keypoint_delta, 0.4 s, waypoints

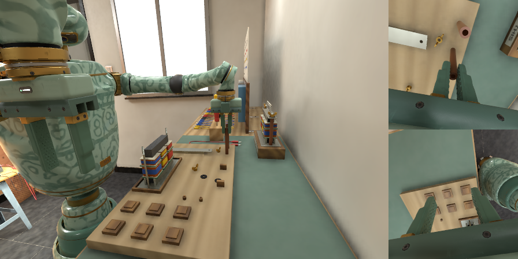R -193 112 247, 0 100 0, -97 0 22, 57. L 112 220 695, 0 100 -1, 98 0 -22, 12. Base. Camera 348, -2 29 96, 100 7 0

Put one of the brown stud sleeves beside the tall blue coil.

R500500500 L490448493488499502511499497 B500500500
